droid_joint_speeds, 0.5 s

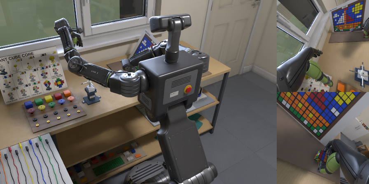R joints 83 8 -115 71 77 -97 160, 501 -120 32, 1 1 -100, -5 -100 -1, 18, tips 17 24 107, 17 70 108, 7 43 74, -10 40 66, -22 39 60. L joints 86 29 -43 47 77 -89 -35, 652 256 338, 0 -1 -100, -67 74 -1, 96, tips 15 12 123, 21 -106 124, 4 -106 125, -13 -107 122, -28 -104 102. Torso joints 409. Base. Camera -831 734 1086, 69 -44 -58, -52 -85 3

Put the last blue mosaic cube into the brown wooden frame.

[0.12, 0.07, 0.07, 0.14, 0.05, -0.11, 0.01, 0.96, 0.002, 0.012, -0.007, 0.004, -0.021, -0.009, 0.000, 0.000, -0.011, 0.000, 0.000, -0.009, 0.003, 0.000, -0.009, 0.00, 0.00, 0.00, 0.01, 0.00, 0.00, 0.00, 0.00, 0.000, 0.000, 0.000, 0.000, 0.000, 0.000, 0.000, 0.000, 0.000, 0.000, 0.000, 0.000, 0.000, 0.000, 0.000, 0.000, 0.000, 0.000, 0.000]
